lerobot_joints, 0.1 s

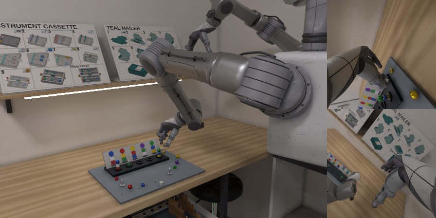R joints 102 65 -56 106 -95 97 -117, 545 -141 451, 0 0 -100, 100 0 0, 104, tips 9 -10 133, 25 112 135, 7 113 135, -11 113 131. L joints 102 16 -124 100 47 -68 96, 660 -21 50, 20 49 -85, -93 36 -2, 10, tips 17 -32 122, 18 -70 124, 7 -47 80, -11 -44 71. Torso joints 747. Base. Camera -158 824 497, 67 -70 -23, -73 -69 -2
{"right_j1.pos": 101.8, "right_j2.pos": 64.9, "right_j3.pos": -56.1, "right_j4.pos": 106.2, "right_j5.pos": -95.2, "right_j6.pos": 96.7, "right_j7.pos": -116.6, "right_grip.pos": 100, "right_thumb_x.pos": 8.8, "right_thumb_y.pos": -10.0, "right_thumb_z.pos": 133.1, "right_index_x.pos": 24.9, "right_index_y.pos": 112.3, "right_index_z.pos": 134.9, "right_middle_x.pos": 6.5, "right_middle_y.pos": 112.7, "right_middle_z.pos": 135.3, "right_ring_x.pos": -11.4, "right_ring_y.pos": 113.1, "right_ring_z.pos": 131.3, "left_j1.pos": 102.3, "left_j2.pos": 16.1, "left_j3.pos": -124.1, "left_j4.pos": 99.7, "left_j5.pos": 46.7, "left_j6.pos": -68.0, "left_j7.pos": 96.5, "left_grip.pos": 10, "left_thumb_x.pos": 16.6, "left_thumb_y.pos": -32.0, "left_thumb_z.pos": 122.2, "left_index_x.pos": 17.9, "left_index_y.pos": -70.2, "left_index_z.pos": 123.9, "left_middle_x.pos": 6.6, "left_middle_y.pos": -46.6, "left_middle_z.pos": 80.3, "left_ring_x.pos": -10.9, "left_ring_y.pos": -43.5, "left_ring_z.pos": 71.1, "t1.pos": 747.4, "forward.pos": 0.0, "left.pos": 0.0, "turn_left.pos": 0.0}

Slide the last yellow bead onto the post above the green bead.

{"right_j1.pos": 101.8, "right_j2.pos": 64.9, "right_j3.pos": -56.1, "right_j4.pos": 106.2, "right_j5.pos": -95.2, "right_j6.pos": 96.7, "right_j7.pos": -116.6, "right_grip.pos": 100, "right_thumb_x.pos": 8.8, "right_thumb_y.pos": -9.9, "right_thumb_z.pos": 133.1, "right_index_x.pos": 24.9, "right_index_y.pos": 112.2, "right_index_z.pos": 134.9, "right_middle_x.pos": 6.5, "right_middle_y.pos": 112.7, "right_middle_z.pos": 135.4, "right_ring_x.pos": -11.4, "right_ring_y.pos": 113.0, "right_ring_z.pos": 131.4, "left_j1.pos": 100.8, "left_j2.pos": 15.2, "left_j3.pos": -124.4, "left_j4.pos": 98.1, "left_j5.pos": 46.3, "left_j6.pos": -68.1, "left_j7.pos": 96.7, "left_grip.pos": 10, "left_thumb_x.pos": 16.7, "left_thumb_y.pos": -31.8, "left_thumb_z.pos": 122.1, "left_index_x.pos": 18.3, "left_index_y.pos": -70.3, "left_index_z.pos": 123.7, "left_middle_x.pos": 6.6, "left_middle_y.pos": -46.7, "left_middle_z.pos": 80.5, "left_ring_x.pos": -10.9, "left_ring_y.pos": -43.6, "left_ring_z.pos": 70.6, "t1.pos": 747.4, "forward.pos": -0.2, "left.pos": 0.0, "turn_left.pos": 0.0}
